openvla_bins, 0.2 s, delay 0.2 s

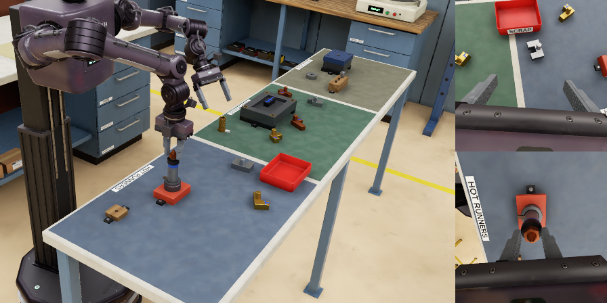R -170 5 1582, -8 86 50, 88 30 -36, 33. L -38 -182 1846, 38 92 4, -69 31 -65, 110. Base. Camera 964, 8 -86 -50

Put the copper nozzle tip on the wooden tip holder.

128 128 127 121 199 169 77 128 128 128 128 128 128 255 128 128 128
